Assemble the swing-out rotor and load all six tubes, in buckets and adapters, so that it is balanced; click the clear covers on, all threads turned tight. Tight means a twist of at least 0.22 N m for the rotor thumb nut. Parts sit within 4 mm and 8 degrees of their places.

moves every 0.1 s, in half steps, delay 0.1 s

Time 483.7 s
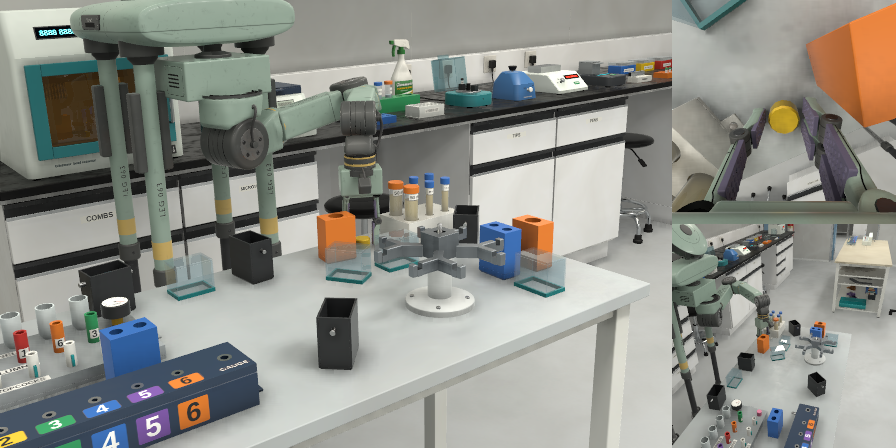C518 R513629618500600500400500491037e511570708

hold
hold
hold
hold
hold
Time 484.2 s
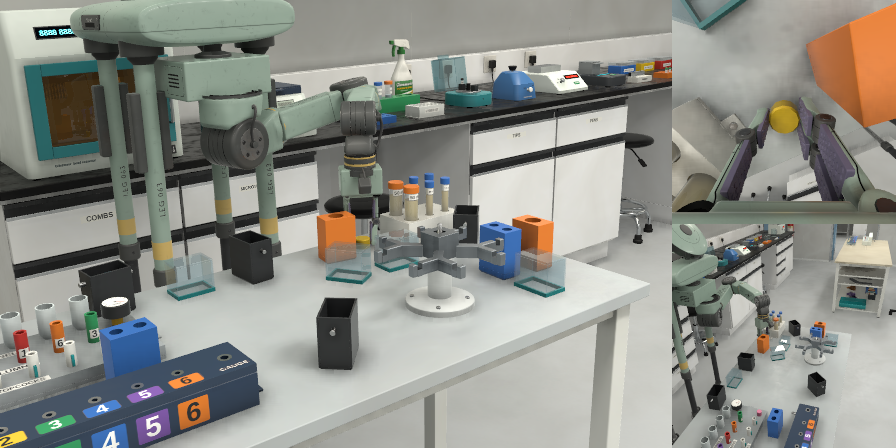C518 R513629618500600500400500491032e511570708

hold
R500476500
R500446500
R500414500
R502394498500496500500
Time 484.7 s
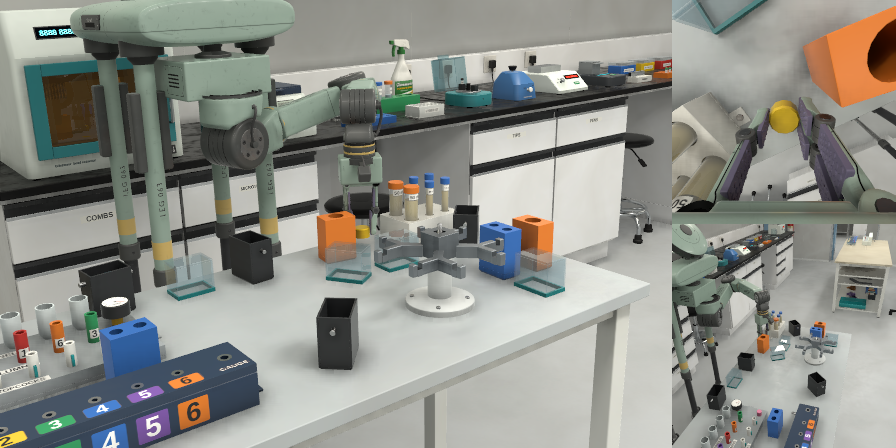C518 R513621618500600500400500491032e511567708

R505390486500482500500
R510400471502466500500
R519424445502448502500
R526450424500436500500e530442426
R534472410498430500500e545470413
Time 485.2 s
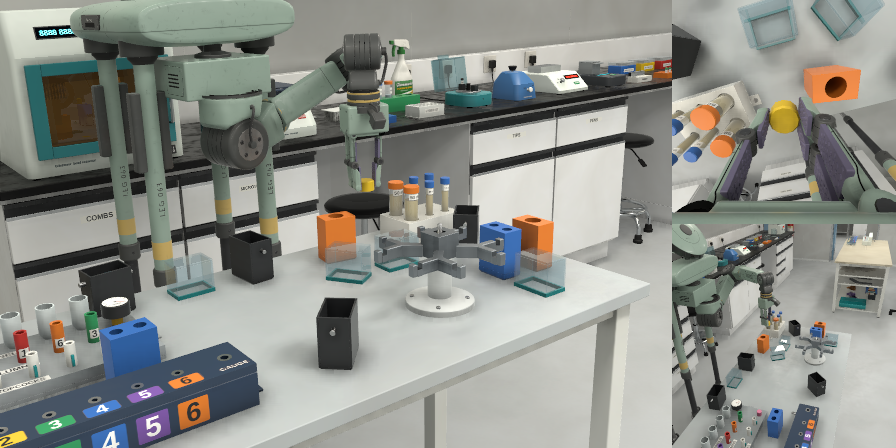C518 R516595609500600501408500462032e511549700

R536486405498428500500e552490408
R536494407500430498500e550502408
R534494405500430498500e540498407
R534494403498428498500e534500406
R534494405498430498500e526500408
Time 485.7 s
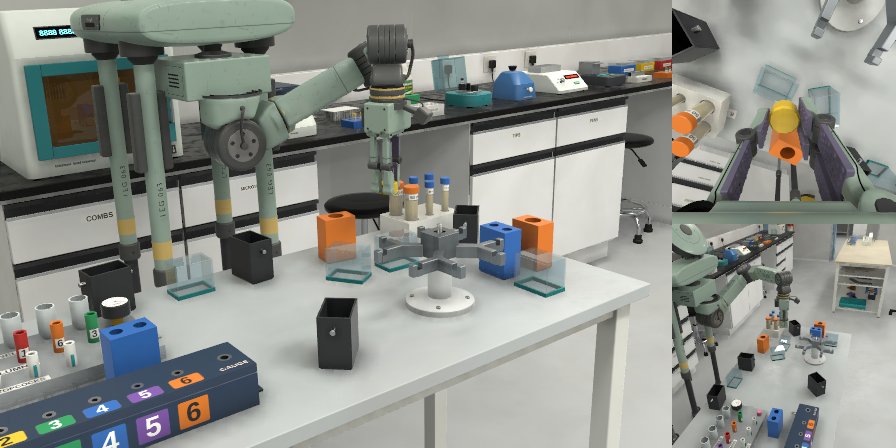C518 R526592584499600501452500413032e524545675

R536496407498430498500e518496409
R536494407498430498500e516506407
R536494405498428498500e510504404
R534496406500430498500e498494407
R534496408500432498500
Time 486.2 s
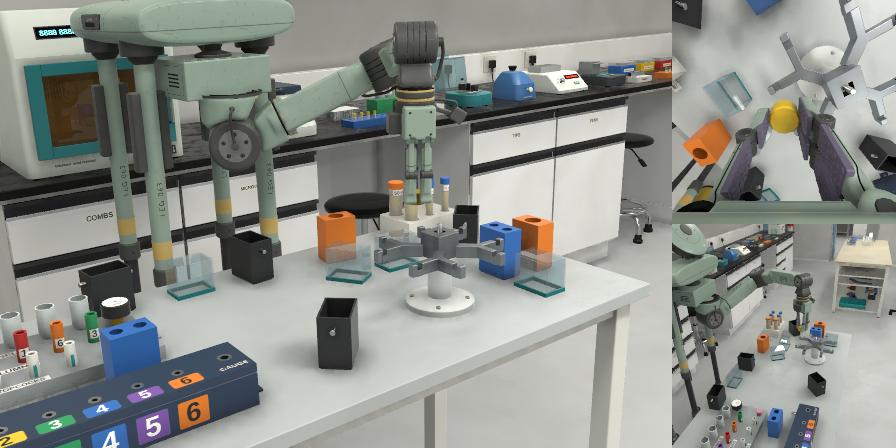C518 R536590558499600501516501401032e530545649

R531500414498436498500
R525510436498454498500
R518516457498470498500
R510512479498484498500
hold
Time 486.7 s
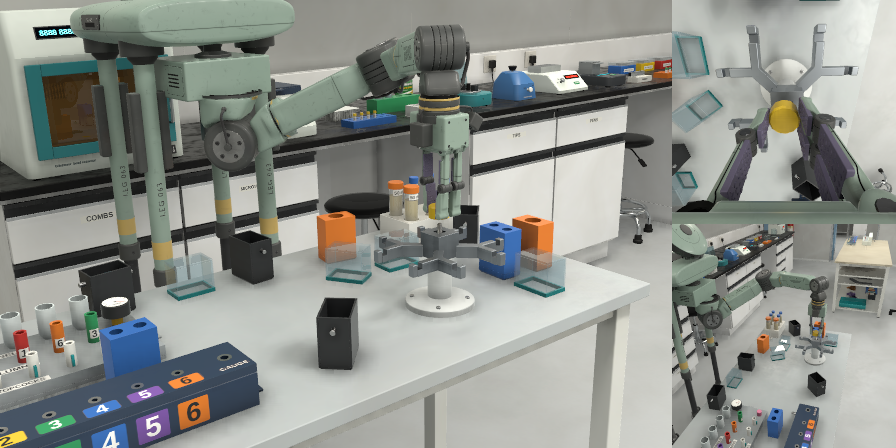C518 R543591540500600500557500418032e527544629

R500500500
R500500500
R500502500
R500510500
R500518500500500502500
R500522500
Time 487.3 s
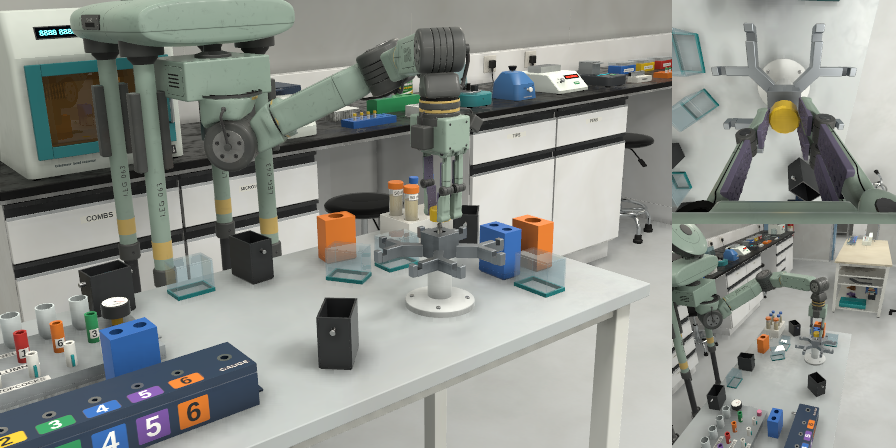C518 R543592540500600500558500418032e527545628

R500520500
R500512500
hold
hold
R500504500500546500500
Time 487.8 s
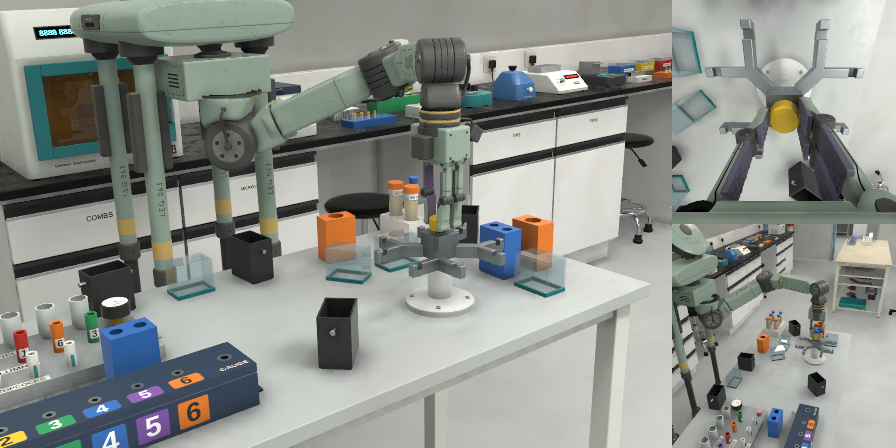C518 R543596540500600500558500418032e528546629

R500504500500592500500
R500504500500610500500
R500504500498612500500
R500504500498612500500
R500504500500610500500
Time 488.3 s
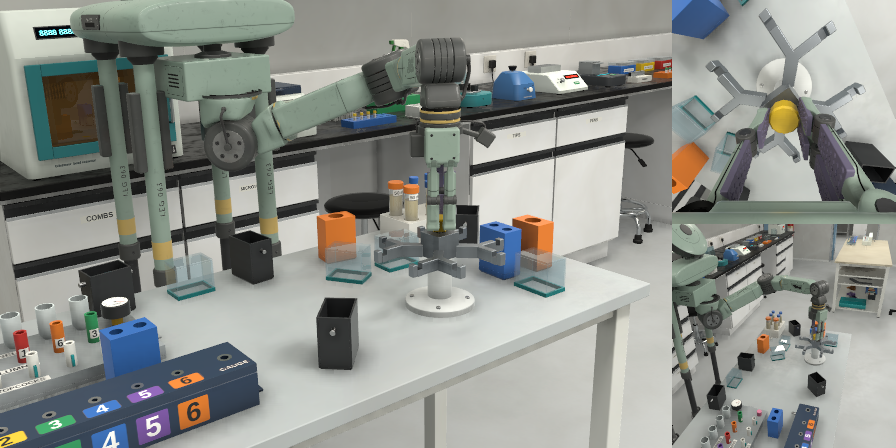C518 R543596540500600500487500401032e530550628

R500504498498610500500
R500504500498612500500
R500504500498612500500
R500504500498610500500
R498504500500612500500
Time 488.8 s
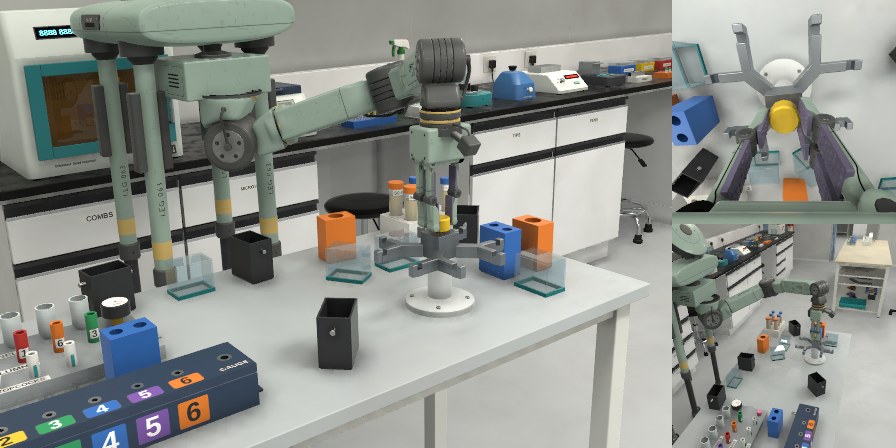C518 R543596540500600500408500460032e531555628

R498504500500612500500
R498504500500612500500e500498502
R500504500500612500500
R500504500500610500500
R498504500500610500500
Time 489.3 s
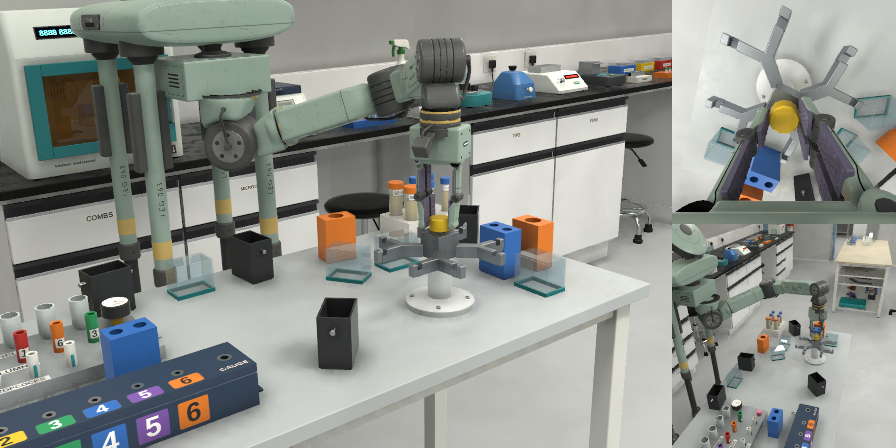C518 R543596540500600500419500559032e532556627

R498504500500612500500e502506502
R498504500500610500500e498488506
R500504500500608500500
R500502500500612500500
R500502500498612500500
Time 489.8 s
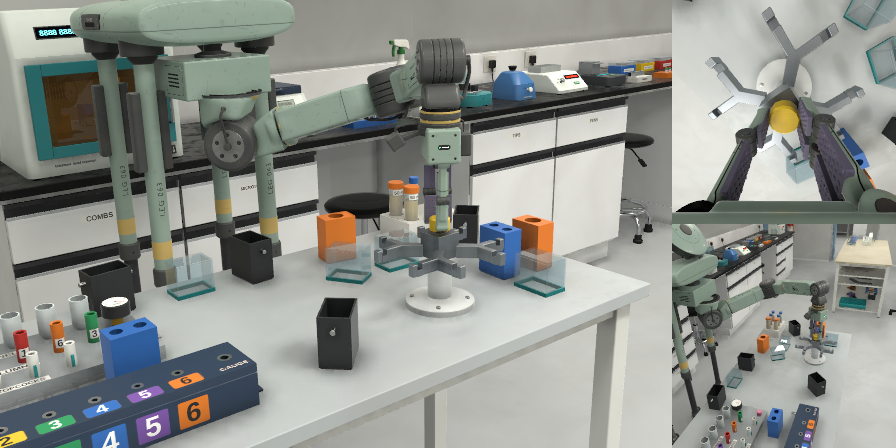C518 R543596540500600500508500600032e532557627

R500502500498610500500e500492506
R500502500500610500500
R500502500500602500500
R500502500498562500500
R500502500498522500500
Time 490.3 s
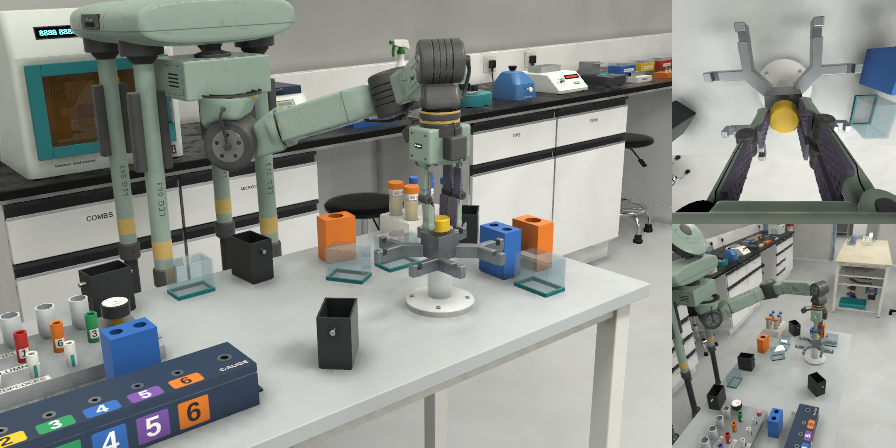C518 R543596540500600500589500545032e532557627

R500502500500504500500
hold
R500502500500500500510
R500502500500500500509
hold
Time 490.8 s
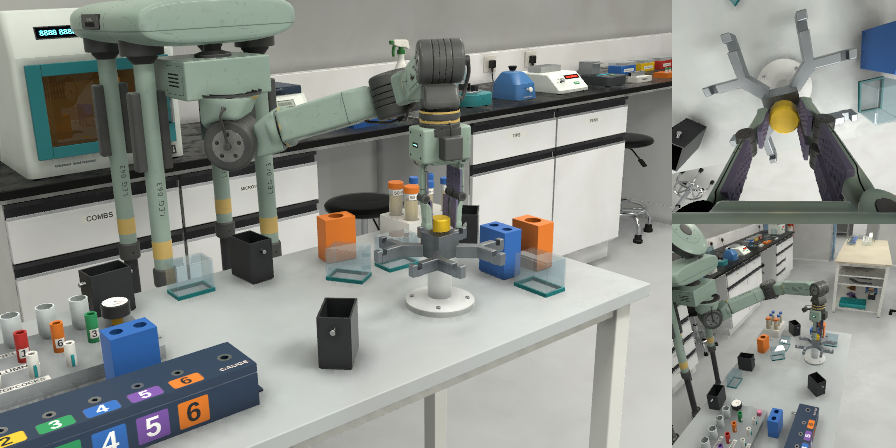C518 R543596540500600500593500536033e532558627

hold
R500500500500492500500
R500500500500454500500
R500500500500414500500
R500500500500396500500e494478505
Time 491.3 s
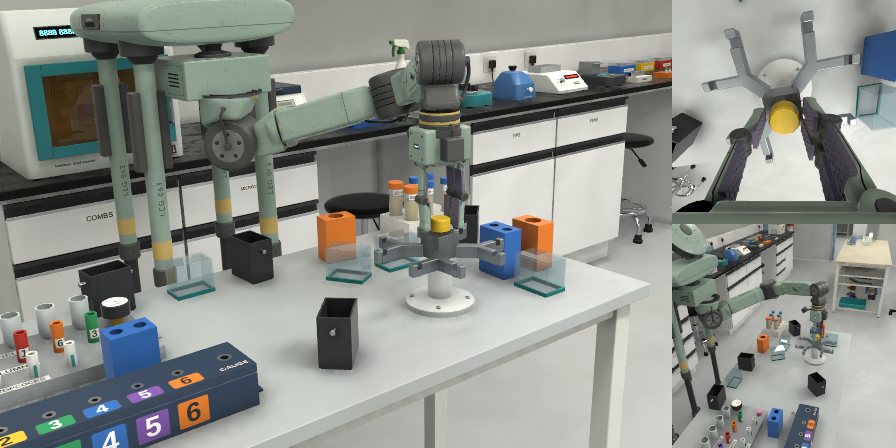C518 R543596540500600500587500549041e532558627

R500500500500394502500
R500498500500394502500
R500500500500390500500
R500500500500394500500
R500500500500396500500
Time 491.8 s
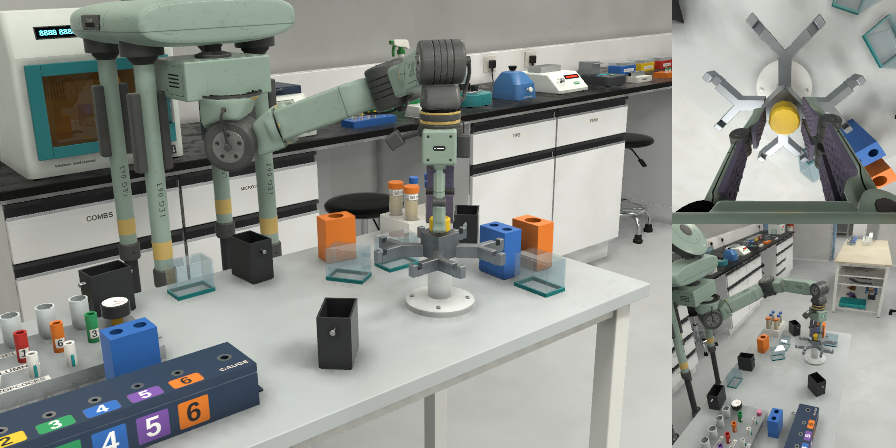C518 R543596540500600500505500600041e531552628

R502498500500396500500
R500500500500394500500
R500500500500392500500
R500500502500394500500
R500500500500394500500e500500502
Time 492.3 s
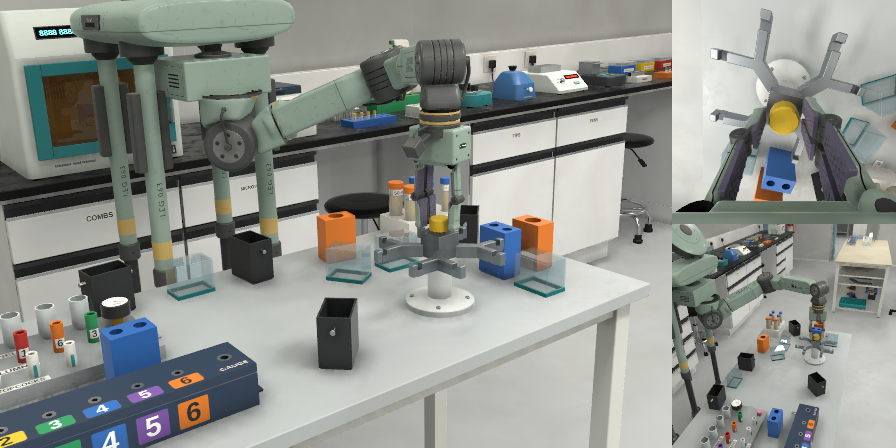C518 R543596540500600500418500558041e529548629

R500500500500392502500
R500502500500392502500e500496500
R500500500500394500500e502504500
R500500500500392500500
R500500500500392500500e500500500
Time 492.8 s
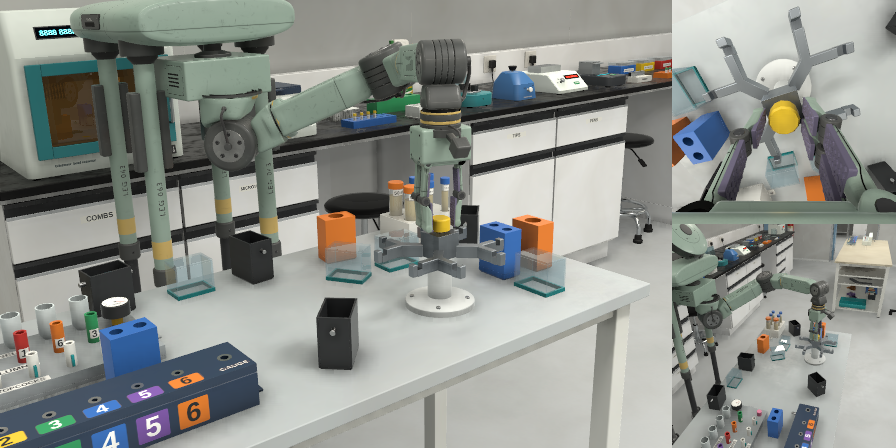C518 R543596540500600499407499462041e529547629

R500498500500392500500e504508498
R500500500500392500500
R500502500500392500500e500500500
R498500500500394500500e502504498
R500500500500394502500
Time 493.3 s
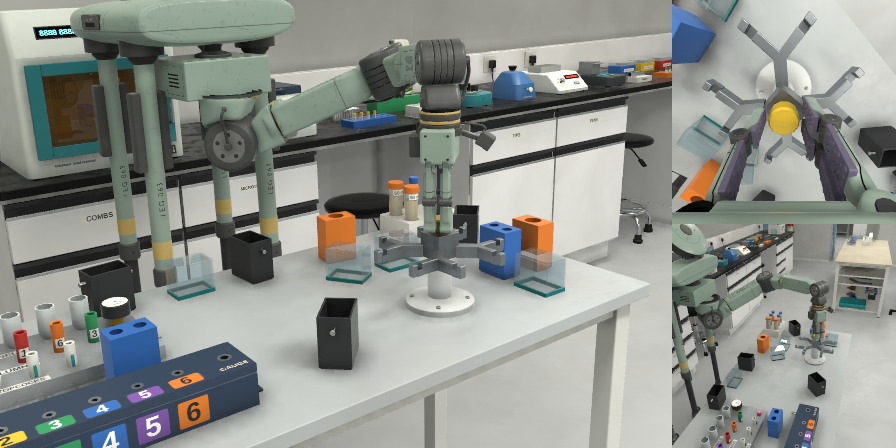C518 R543596540500600499484499401041e529547629

R500498500500392502500e498496500
R500500502500390500500e500500498
R500502500502392500500
R500500500500394502500
R500498500500402500500
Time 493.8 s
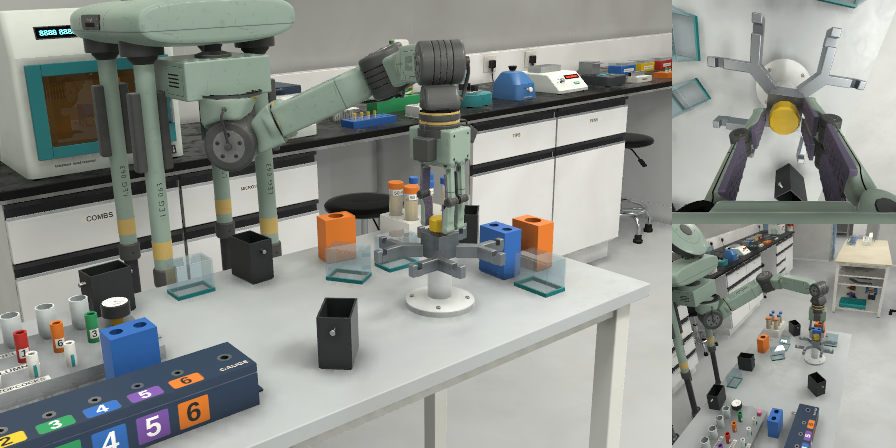C518 R543597540500600500576500435041e528546629

R500500500500438500500
R500500498500478500500
R500500500
R500500500500500500460
hold
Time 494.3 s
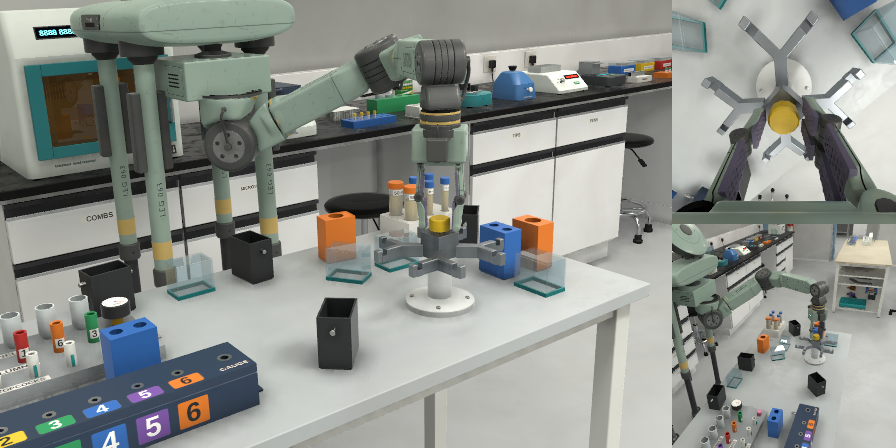C518 R543596540500600500597500477041e527543629

hold
hold
hold
hold
hold
